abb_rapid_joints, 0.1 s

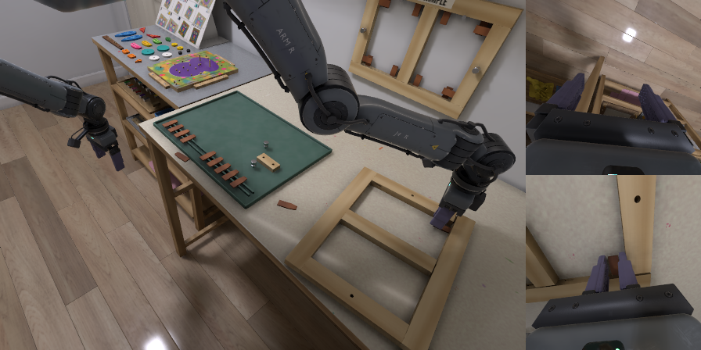R joints 20 23 50 49 7 -78 32, 363 -685 825, 0 0 -100, 100 -4 0, 21. L joints -47 -9 12 97 -4 -49 -12, 61 269 694, 0 0 -100, 0 100 0, 94. Torso joints 571. Base. Camera -285 -567 1395, 61 38 -69, 58 -81 6
T_ROB_R: MoveAbsJ [19.9,22.9,50.1,48.7,6.9,-78.3,32.0], vmax, fine, tool0;
T_ROB_R: g_MoveTo 20.8;
T_ROB_L: MoveAbsJ [-46.7,-9.3,12.0,96.9,-3.8,-49.4,-12.0], vmax, fine, tool0;
T_ROB_L: g_MoveTo 94.0;
Set_torso [570.5];
Set_base [0.0,0.0,0.0];

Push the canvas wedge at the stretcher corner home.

T_ROB_R: MoveAbsJ [18.4,22.3,50.2,54.7,4.7,-83.1,28.7], vmax, fine, tool0;
T_ROB_R: g_MoveTo 60.8;
